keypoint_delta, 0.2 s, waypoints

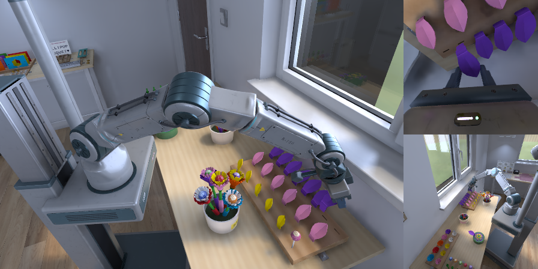R 353 617 485, 40 91 11, 2 -13 99, 44. Base. Camera 704, -5 59 81, 100 9 0

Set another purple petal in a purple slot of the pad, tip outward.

R473469510505500527477501515 B500500500
